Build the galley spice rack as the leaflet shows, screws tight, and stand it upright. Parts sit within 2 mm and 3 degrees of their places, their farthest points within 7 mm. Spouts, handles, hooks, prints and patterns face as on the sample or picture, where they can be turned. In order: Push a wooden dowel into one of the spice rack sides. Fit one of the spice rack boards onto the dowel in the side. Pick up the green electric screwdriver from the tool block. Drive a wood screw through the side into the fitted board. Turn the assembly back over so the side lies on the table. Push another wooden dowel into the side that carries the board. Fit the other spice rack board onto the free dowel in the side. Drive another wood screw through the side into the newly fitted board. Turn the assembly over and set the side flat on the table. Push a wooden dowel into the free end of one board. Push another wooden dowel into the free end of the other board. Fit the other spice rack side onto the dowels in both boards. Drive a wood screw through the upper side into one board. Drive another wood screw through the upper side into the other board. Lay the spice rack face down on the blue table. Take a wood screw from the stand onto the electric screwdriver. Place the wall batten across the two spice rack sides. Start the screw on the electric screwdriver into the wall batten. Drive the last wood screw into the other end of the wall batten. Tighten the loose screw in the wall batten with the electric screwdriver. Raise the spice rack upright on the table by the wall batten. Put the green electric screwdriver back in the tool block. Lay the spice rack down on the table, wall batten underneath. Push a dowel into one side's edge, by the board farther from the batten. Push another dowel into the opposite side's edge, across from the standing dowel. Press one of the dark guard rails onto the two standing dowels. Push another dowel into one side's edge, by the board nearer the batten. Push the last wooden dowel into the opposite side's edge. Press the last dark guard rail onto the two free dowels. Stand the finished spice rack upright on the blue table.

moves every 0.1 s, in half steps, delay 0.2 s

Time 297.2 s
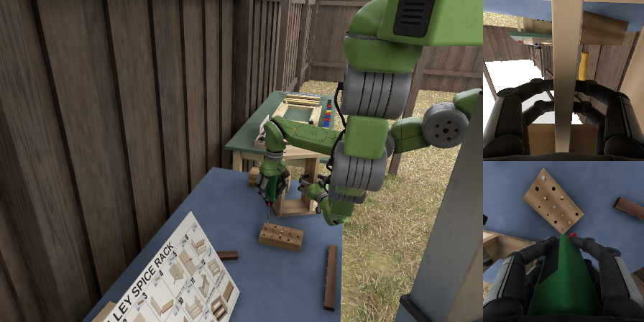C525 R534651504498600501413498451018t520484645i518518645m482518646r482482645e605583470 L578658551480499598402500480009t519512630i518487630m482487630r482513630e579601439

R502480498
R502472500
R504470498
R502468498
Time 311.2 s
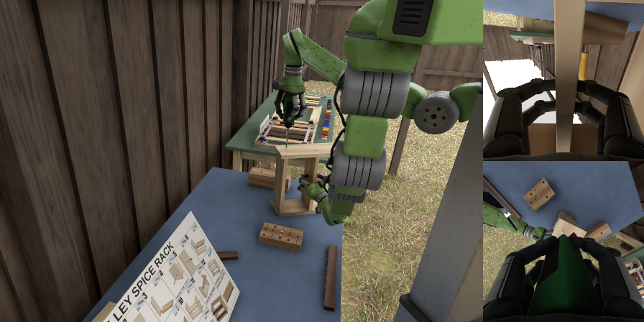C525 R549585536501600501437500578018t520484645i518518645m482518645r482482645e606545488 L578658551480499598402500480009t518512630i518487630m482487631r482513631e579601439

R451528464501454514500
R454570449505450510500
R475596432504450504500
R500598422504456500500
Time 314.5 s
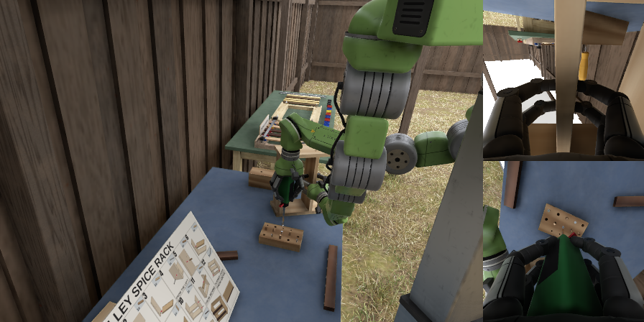C525 R547644493499600502401499485018t520484645i518518645m482518645r482482645e618588461 L578658551480499598402500480009t518512630i518487630m482487631r482513631e579601439

R502514498
R504510498
R502506498
R504506498
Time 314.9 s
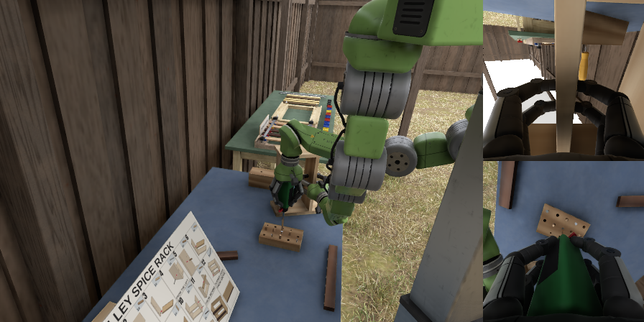C525 R547650493499600502401499485018t520484645i518518645m482518645r482482645e618589461 L578658551480499598402500480009t518512630i518487630m482487631r482513631e579601439

R504508498
hold
hold
hold
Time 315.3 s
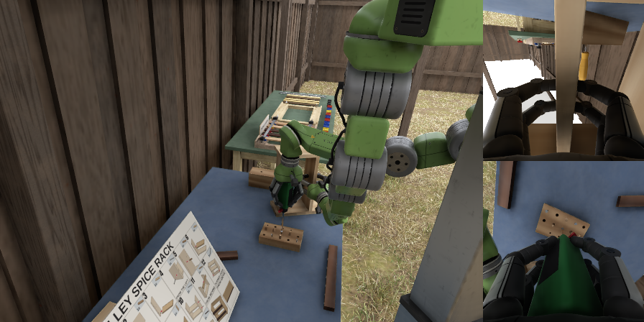C525 R546650493498600502401498485018t520484645i518518645m482518645r482482645e618589461 L578658551480499598402500480009t518512630i518487630m482487631r482513631e579601439

hold
R504500498
R504496498 Li501532463m501533473r501468477
R504490498
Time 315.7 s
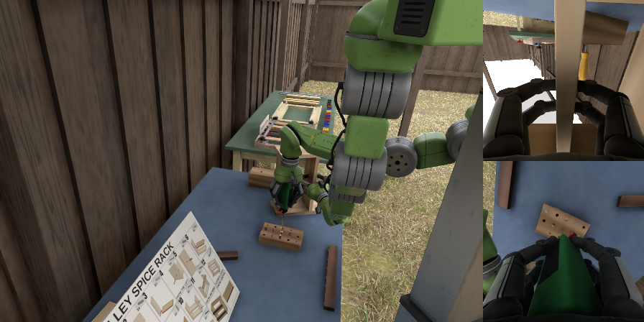C525 R546651493498600502401498485018t520484645i518518645m482518645r482482645e618590461 L578658551480499598402500480009t518512630i518487630m482487631r482513631e579601439

R502482498
R502474498
R502470498
R502468500
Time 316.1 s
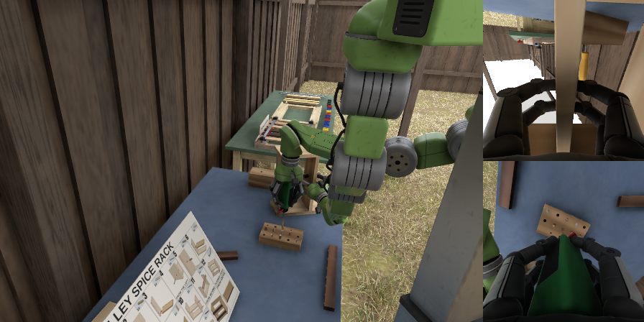C525 R547649493498600502401499485018t520484645i518518645m482518645r482482645e619589461 L578658551480499598402500480009t518512630i518487630m482487631r482513631e579601439

R502466500
R500468504
R499472510
R499478514
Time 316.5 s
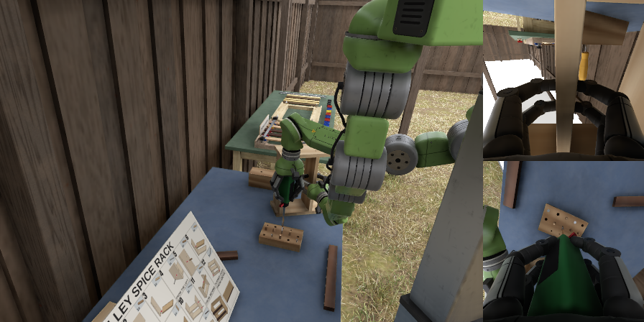C525 R547644493498600502401499485018t520484645i518518645m482518645r482482645e618588461 L578658551480499598402500480009t518512630i518487630m482487631r482513631e579601439

R499482516
R501490510
hold
hold
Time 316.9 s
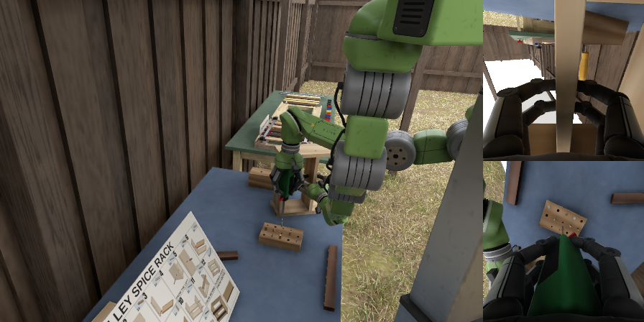C525 R546639496498600502401499485018t520484645i518518645m482518645r482482645e617585462 L578658551480499598402500480009t518512630i518487630m482487631r482513631e579601439

hold
R496480498
R488464499500498500500
R466454501500496502500
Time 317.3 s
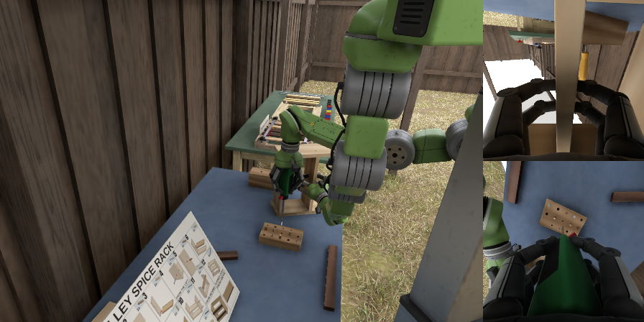C525 R546639496499600502401499485018t520484645i518518645m482518645r482482645e617585463 L578658551480499598402500480009t518512630i518487630m482487631r482513631e579601439

R446456502500496502500
R432454503502496502500
R430454499502496504500
R438458499502496504500
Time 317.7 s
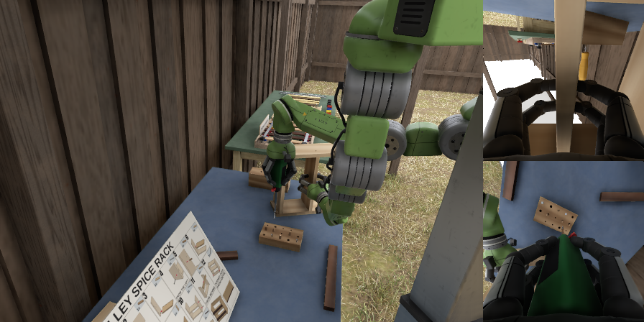C525 R539632497498600502402498483018t520484645i518518645m482518645r482482645e610579465 L578658551480499598402500480009t518512630i518487630m482487631r482513631e579601439

R452464500502496504500
R464470501
R476478500
R488486499
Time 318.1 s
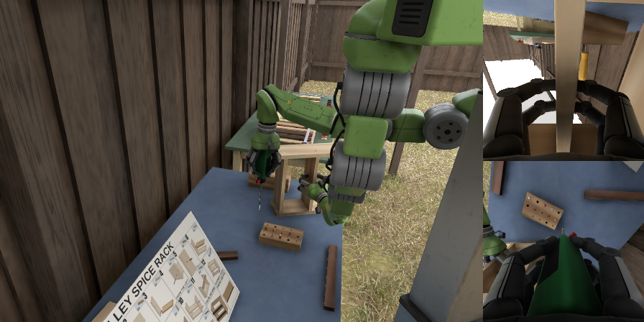C525 R525624497497600503402497480018t520484645i518518645m482518645r482482645e599568467 L578658551480499598402500480009t518512630i518487630m482487631r482513631e579601439

R498494498500498502500
R504496498
hold
hold
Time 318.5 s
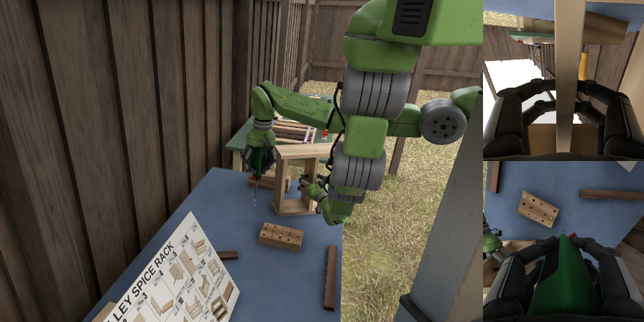C525 R521621498496600503402496479018t520484645i518518645m482518645r482482645e596564468 L578658551480499598402500480009t518512630i518487630m482487631r482513631e579601439

L500498498
L498498498 B499498500
L494498498 B499496501
L492498499 B498494501
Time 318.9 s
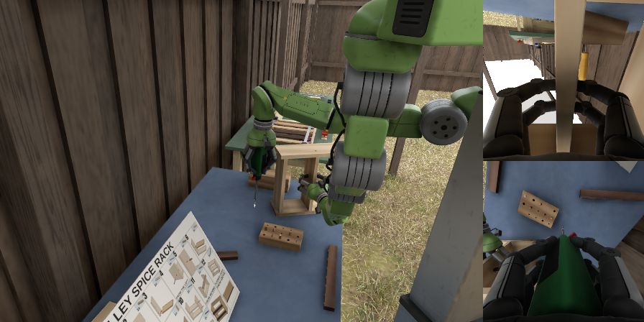C525 R522621498495600503402496479018t520484645i518518645m482518645r482482645e596565467 L578658551480499598402500480009t518512630i518487630m482487631r482513631e579601439

L492498499 B498493501
Rt498528485i501458473m501458474r501541475 L488498499 B497492500
L486498499i501532463m501533473r501468477 B497491500
L482498499i501532463m501533473r501468477 B497489501
